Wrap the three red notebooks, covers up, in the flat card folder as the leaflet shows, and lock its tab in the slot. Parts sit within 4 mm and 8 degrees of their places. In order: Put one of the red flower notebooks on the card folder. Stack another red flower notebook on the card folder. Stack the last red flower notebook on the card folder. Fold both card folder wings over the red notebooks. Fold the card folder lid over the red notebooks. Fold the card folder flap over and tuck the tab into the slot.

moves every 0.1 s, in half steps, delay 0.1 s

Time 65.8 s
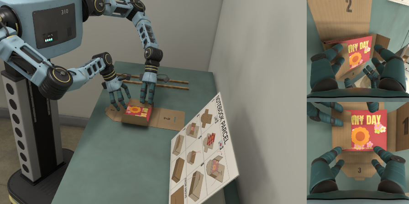C533 R481687537545589496487502401072t518456631i519544631m481543631r481456631e426630469 L508684537492582443488443419070t519544631i519458631m481458631r481544631e483606631

R474478440533490525500 Lm500498500
R475478436537488526500
R476480433537488526500 Li500497500m500497500
R481480431537490526500
R501488419537492526500
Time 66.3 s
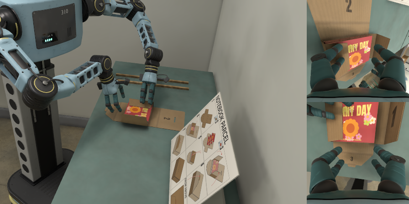C533 R475682526529594520492523403071t518457631i519544631m481543631r481456631e418629450 L508684537492582443488443419070t519544631i519458631m481458631r481544631e483606631

R524494412538494525500 Lm500497500
R547504418536496522500 Li500496500
R562510434530498519500 Lm500496500
R565512459522498515500
R556512479513500512500 L499504501i500496499
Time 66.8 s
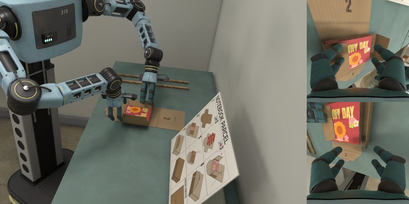C533 R480682510512589544491545411071t518457631i519544631m481543631r481456631e411627441 L508684537492582443488443419071t519544631i519457631m481457631r481544631e483606631

R536508492
hold
R504500499
Lm500495500
hold
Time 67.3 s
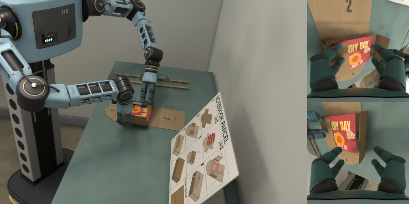C533 R487683507507587549488550414071t518457631i519544631m481543631r481456631e416627446 L508684537492582443488443419071t519544631i519457631m481457631r481544631e483606631

hold
R495506515 Li500495500m500494500
R492512531
R493518541
R498520540
R502516538504500499500
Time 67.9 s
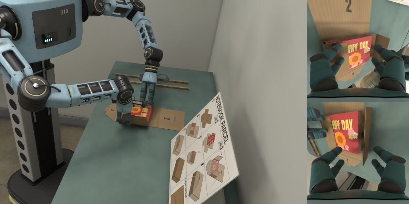C533 R487685511507587549488550414071t518457631i519544631m481543631r481456631e417628448 L508684537492582443488443419072t519544631i519456631m481457631r481544631e483606631

R503504537507500499500
R502492536509500498500
R501482531 Lm500494500
R500472521506500498500
R501464513 Lm500493500
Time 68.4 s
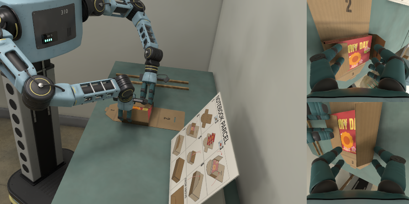C533 R488685519507585552488553416071t518457631i519544631m481544631r481456631e418629451 L508684537492582443488443419072t519544631i519456631m481457631r481544631e483606631

R499458508504500499500i500499500 Li500495501m500493500
R499458511504500499500 Lm500493499
R502466520
R503478527503500500500
R504490534503500500500
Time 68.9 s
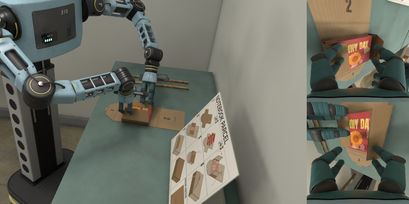C533 R488678522508583555489555417071t518457631i519544631m481544631r481456631e419627451 L508683537493582443488443419072t519544631i519456632m481456631r481544631e483606631

R504502534506500500500
R502512533
R501518528 Li500495500
R501522523 Li500495499
R500524518497500500500
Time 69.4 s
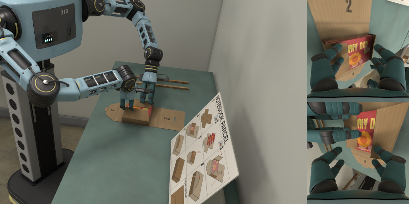C533 R489678529508582557489557419071t518457631i519544631m481544631r481456631e421628455 L508683537493582443488443419071t519544631i519457632m481456631r481544631e483606631

R496522520486500499500
R493518519473500500500 Li500495499
R489516521462502496500
R486516518459502493500
R484516515458504489500
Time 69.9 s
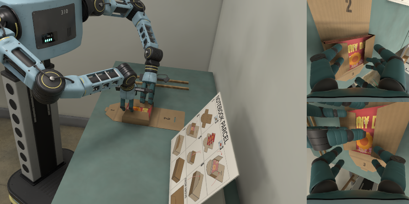C533 R488683533508588546489547412070t518457631i519543631m481544631r481456631e425627460 L508684537492582443488443419072t519544631i519456631m481456631r481544631e483606631

R484518512460504485500e518488527
R482518510460504482500i500501500 Lm500495501
R484518509463504479500
R485520508465506475500
R487520506466506474500
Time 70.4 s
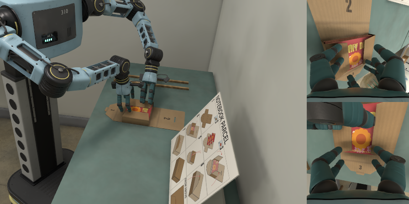C533 R486687535519596518490520403070t518457631i519543631m481544631r481456631e429624465 L508684537492582443488443419072t519544631i519456631m481456631r481544631e483606631

R490520506469508471500 Li500496500m500494500
R491520505472508471500
R493514504481506479500
hold
hold
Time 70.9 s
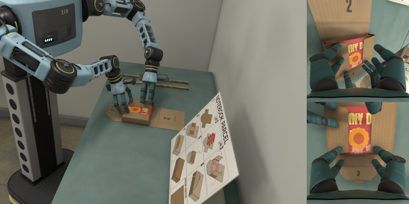C533 R484691536538593496487501401071t518457631i519544631m481544631r481456631e431623471 L508683537492582443488443419072t519544631i519456631m481456631r481544631e484606631

Lm500494499
Li500497500
hold
R497500500500500500500 L501500501
R497500500499500499500 L507490505
R497502500499500496500 L519476507
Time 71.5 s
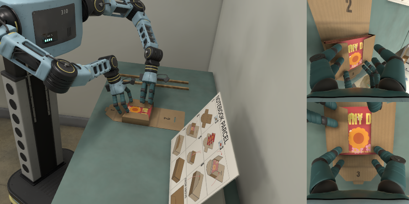C533 R484691536539592495486500401071t518457631i519544631m481544631r481456631e431624471 L508683537493582443488443419072t519544631i519456631m481456631r481544631e483606631

R497502500499500493500 L533460511i500499501
R497504500499500490500i500500501 L556456506i500502501m500502501
R497506500499500490500t501499500 L583466494503500500500i500503500m500504501
R497508500499500493500 L606480481504500499500m500505501
R497508500500500494500 L621492470504500499500m500503500
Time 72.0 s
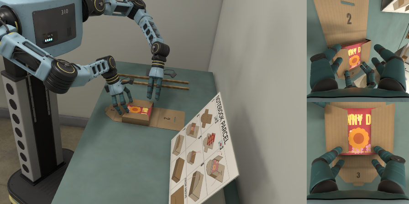C533 R484692536544590494486500401071t518457631i519544631m481544631r481456631e430624471 L517677538492582444488443419073t519544631i519455632m481453631r481544631e484605631

R499508499499500496500 L628504467506500498500
L630516462507500499500
Ri500500499 L626526461509498498500
L623534461509498498500
L607540464509498495500
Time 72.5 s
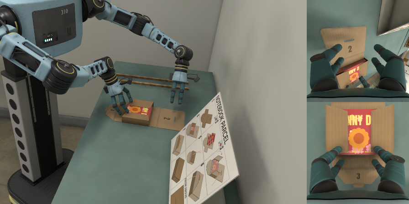C533 R484692536547588494487500401071t519457631i519544632m481544631r481456631e430624471 L544678532492584447488446417072t519544631i519456631m481456631r481544631e493621612

Rt499499501 L584546471507500496500
L555546481
L530540489
Ri500499500 L513534494
L503532497
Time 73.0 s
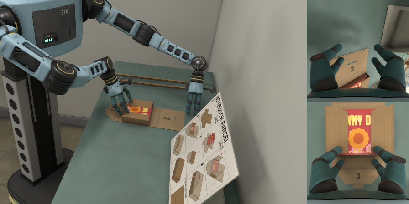C533 R484692536547588494487501401072t519456631i519544631m481544631r481456631e430624471 L561687526491586449488449415072t519544631i519456631m481456631r481544631e499623588

L494528500
L489518502
L486506502
Ri500499501 L484502503
L486500502
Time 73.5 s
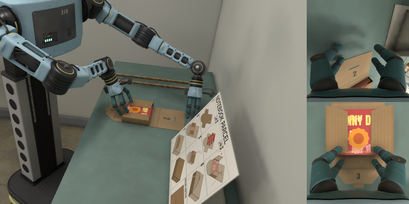C533 R484692536547588494487501401071t519456631i519544631m481544631r481456631e430624471 L561692526493586450487449415071t519544631i519457631m481457631r481544631e498625587

Rt499499500
L493496501
L493486501m500498500
L492476499
L490468501501498501500
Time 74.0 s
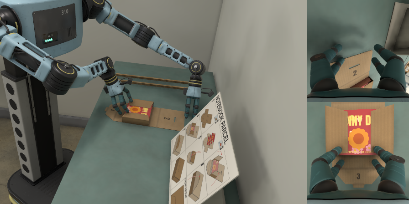C533 R484692536547588494486501401071t518456631i519543631m481544631r481456631e430624471 L560692526493586450487450415071t519544631i519457631m481457631r481544631e498625590

L489460502
L483452502
L477444504
L467438505
Ri500500499 L457434506
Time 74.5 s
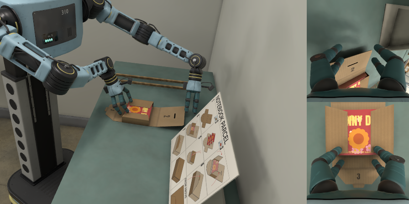C533 R484692536547588494487501401071t518456631i519543631m481544631r481456631e430624471 L558683527494587450487450414071t519544631i519457631m481456631r481544631e498623595

L446432508
Rt501500500 L447446507m500498500
L464468505
Lm500497500
hold
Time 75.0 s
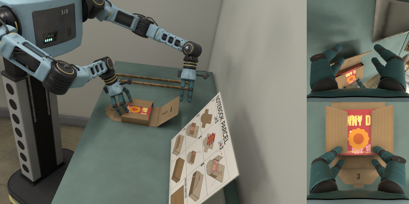C533 R483692536547588494487501401071t519456631i519543631m481544631r481456631e430624470 L550671528494587451487450414071t519544631i519457631m481458631r481544631e496619606

L496500498m500496500
Ri500501501
L499500499
L520506498
Rt499500501 L541514498
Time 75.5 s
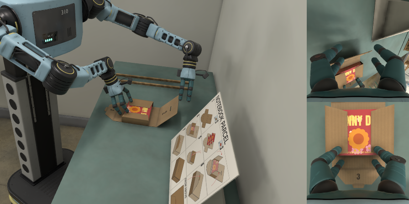C533 R484692536547588494487501401071t519456631i519544631m481544631r481456631e430624471 L550670528493587451487450414071t519544631i519457631m481457631r481544631e496619606

L555532496500498500500
Rt499500501 L556552493
L546570494m500501500
L533580495m500502500
L517578498
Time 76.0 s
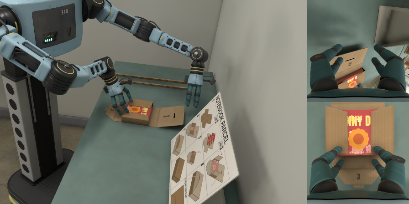C533 R484692536547588494487501401072t519456631i519544631m481544631r481456631e430624471 L560678527492586450488450414072t519544631i519456631m481454631r481544631e499621595

Rt500501500 L504566499
L497548500
L493528501
L491510502
L489492502
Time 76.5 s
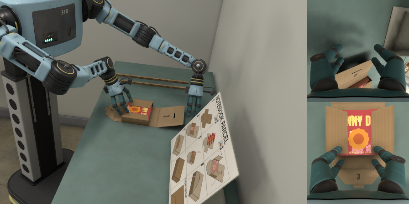C533 R484692536547588494487501401072t519456631i519544631m481544631r481456631e430624471 L562691527493586450488450414072t519544631i519456631m481456631r481544631e499624587

Ri500499499 L486470502
L480452502
L473438503
Rt499501501i500499500 L464430505
L454430506
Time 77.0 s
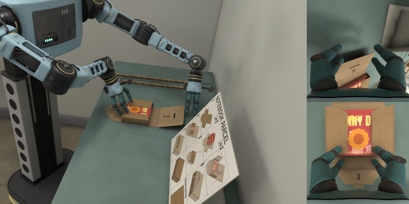C533 R484692536547588494487501401072t519456631i519544631m481544631r481456631e430624471 L559685527494587451488450414072t519544631i519456631m481456631r481544631e498623595

L446432508
Ri500499501 L433442509498500504500
L423454510498500507500
L417480509501500513500
L417508509502500517500
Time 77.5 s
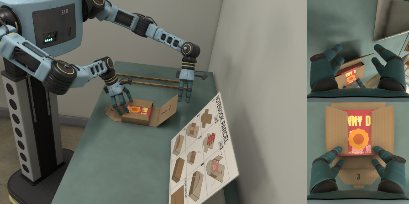C533 R484692536547588495487501401071t518456631i519544631m481544631r481456631e430624470 L547671529494587451488450414072t519544631i519456631m481457631r481544631e495618609

Rt499501500 L430546509502500517500
L447576507501500513500
L464594505501502510500m500499500
Rt500501500 L477598501500500506500
L486574502
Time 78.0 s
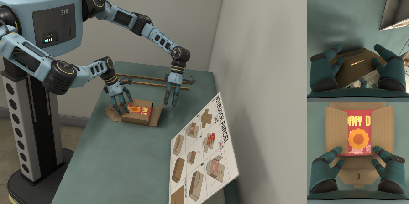C533 R484692536547588494486501401071t518456631i519543631m481544631r481456631e430624471 L534681531485586452493450413072t519544631i519456631m481456631r481544631e492620613

Ri500501500 L489546502
L489522502
L486508502
L487498501
L487490501
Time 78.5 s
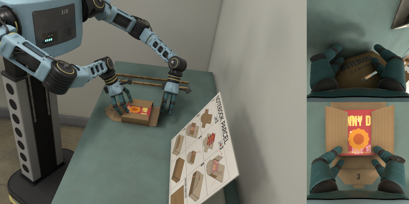C533 R484692536547588494487501401071t519456631i519543631m481544631r481456631e430624471 L532691531484586451494450414072t519544631i519456631m481456631r481544631e490624613

L484486500
L483484502m500501500
L479484503
Ri500501499 L476486503
L470492502
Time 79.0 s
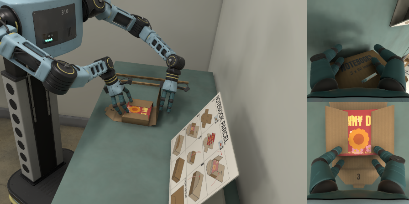C533 R484692536547588494487501401071t519457631i519544631m481544631r481456631e430624471 L529688531485586451493450414072t519544631i519456631m481457631r481544631e490622615

L467496502
L466500501m500498501
L467504502m500496501
L473506500
Rt500500501i500499501 Lm500493501
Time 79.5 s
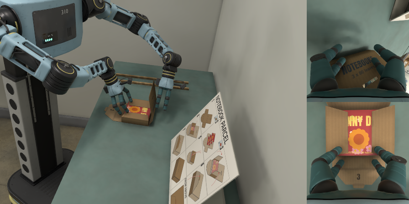C533 R484692536547588494487501401072t519457631i519544630m481544631r481456631e430624470 L525686532485587452492451413072t519544631i519456631m481461631r481544631e489619618

L498504494505500506500m500491501
L513488497514500509500
Rt499500500 L517474495523502514500m500494500
L513468494531504520500
L499474493537508523500m500498500
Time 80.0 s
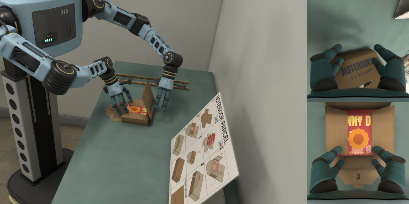C533 R484692536547588495487501401072t519456631i519544631m481544631r481456631e430624470 L525685532480589458494456410072t519544631i519456631m481454632r481544631e491620615

L485484492538508525500m500500499
L473498494537510523500m500501500
L468508497536510522500m500502500
Rt500501501 L467514499533512522500m500502500
L469520498528512523500m500503500
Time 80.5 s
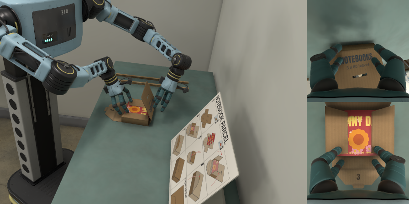C533 R484692536547588494487501401071t518456631i519544631m481544631r481456631e430624471 L522683531463591483494480402072t519544631i519456631m481453631r481544631e496622601

L472522498525510526500
L476522497523510525500m500503500
L480520499518508524500
R499506499 L484520500514508522500
R496500498 L489514499510504515500
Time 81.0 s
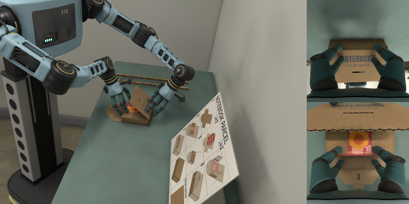C533 R484692536547588495487501401071t518456631i519544631m481544631r481456631e430624471 L516687532446584503489496401072t519544631i519456631m481455631r481544631e498625588

R490492501t500501500 Lm500502500
R473486503 L494506500
R453480507 L496504501
R438480515507496505500 L496506501
R434482522515494511500 L496508501500500497500
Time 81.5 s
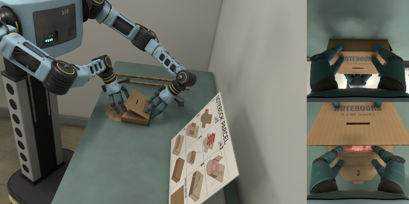C533 R480690536547588494487500401070t519457631i519544631m481544631r481456631e430624470 L515689532440580508487500401072t519544631i519456631m481456631r481544631e498626582

R432486528524490518500t500499500 L496508501499500496500
R432488531528488523500 L497508500499500493500
R439492525533488525500 L494508500498500489500
R448494514535490525500 L493506501498500483500
R457494503538492525500 L492502499497500479500
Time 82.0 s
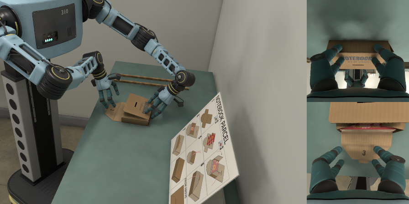C533 R466688542536593511492514401071t518456631i519544631m481544631r481456631e427626463 L515690532443582508486500401072t519544631i519456631m481457631r481544631e498626584

R465496496537492523500 L492500499496500474500
R476498492537492521500 L490498501496500474500
R485498489534494518500 L490498501496500474500
R494498490523496511500 L493498501497500481500
Lr500501500
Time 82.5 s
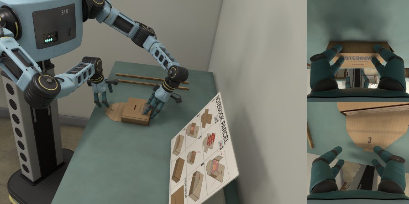C533 R459687542519591537494538408071t518456631i519544631m481544631r481456631e420628452 L514690532457590506486500401072t519544631i519456631m481457631r481544631e497625592

R497500497
L496502501
hold
Lm500500501
R504506496507500502500
R517520493514500504500
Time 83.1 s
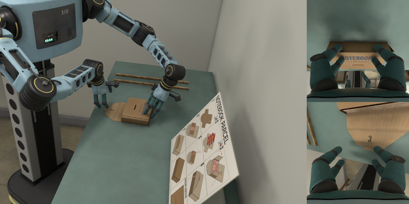C533 R459687542517589541493543410071t518456631i519544631m481544631r481456631e418628450 L514690532461592505486500401072t519544631i519456631m481457631r481544631e497625594

R528528489517500504500 Lm500499500
R529528490
R525520492507500502500 Lr500499500
R520510496
R516504497 Lm500499500
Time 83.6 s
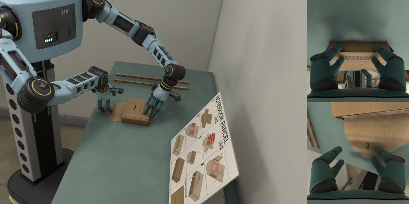C533 R464692540514586549492550414071t518456631i519544631m481544631r481456631e416630450 L514690532461592505486500401072t519544631i519456631m481457631r481544631e497625594

R514502498
R511502498
Rm500502501
R507496499i500501500
R504488499m500503501
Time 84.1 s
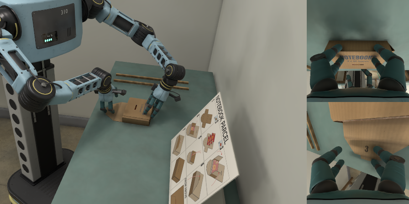C533 R466692540514586549491550414070t518456631i519543631m481542631r481456631e417630451 L514690532461592505486500401072t519544631i519456631m481456631r481544631e497625594

R504482499m500503500
R506476498 Lt499499499
R509472498
R513470497
R519468497
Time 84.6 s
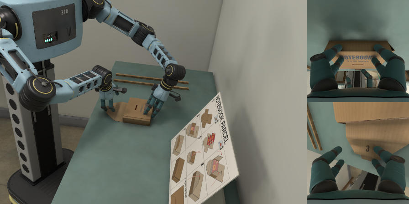C533 R467689540514586549491551414071t518456631i519544631m481544631r481456631e418629450 L514690532461592505487500401072t519544631i519456631m481456631r481544631e497625594

R524468497
R529474496 Lt498500500
R529482496 Lt498500501r500501501
R521488497 Lm500501500
R511494498
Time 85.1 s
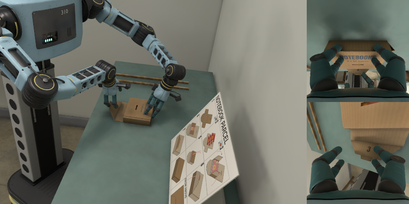C533 R471683539513586549490550414071t518456631i519544631m481544631r481456631e420626450 L514690532461592505487500401072t519544630i519456631m481455631r481543631e497625594

R494500502499498490500m500502500 L492502499500502500500i500501500
R470502508498498483500
R449504515497498476500 Lr500501500
R439508525496498471500m500501500 Lm500501501
R443516532496500469500m500499500 Lt498500500
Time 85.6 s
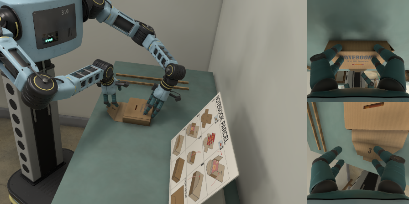C533 R469683540519586548495549413071t518456631i519544631m481545631r481456631e419626449 L514690532461592505487499401071t519544631i519456631m481456631r481544632e497625594

R451524538496500469500
R464530537498500467500
R477534531496500466500 Lt499499500m500501500
R485530522498500470500
R492518512498500480500 Lt500499500
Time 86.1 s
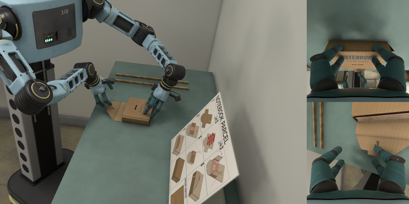C533 R461688547539580545506547412071t518456631i519544631m481544631r481456631e414634451 L514690532461592505487500401072t518544631i519456631m481456632r481544631e497625594

Lr500500499
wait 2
Lt500499500
hold
R501502499
R504504499499500501500 Lm500502499
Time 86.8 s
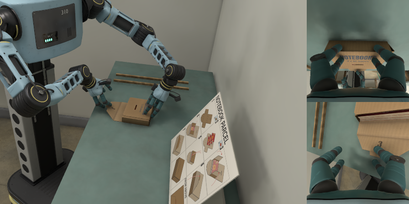C533 R460690548545577545510545411071t518456631i519544631m481544631r481456631e411637452 L514690532461592505487500401071t518544631i519456631m481456631r481544631e497625594

R509504498500500506500 Lt501499500
R513502497502500509500 Lr500500501
hold
R506500498501500507500
R506502498502500514500 Lt500501500m500500501
